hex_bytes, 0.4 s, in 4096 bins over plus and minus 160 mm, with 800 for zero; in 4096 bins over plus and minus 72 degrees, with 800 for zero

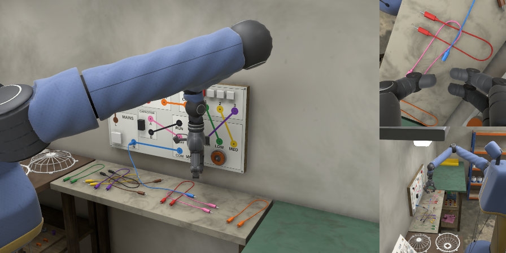R 22 604 1340, 1 100 1, 7 -1 100, 21, tips 0 -22 159, 15 21 160, -15 20 160. Base. Camera 1526, 0 29 96, 100 1 0

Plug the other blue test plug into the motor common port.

81B803850801801847DD8800800800800800800800800800800800800
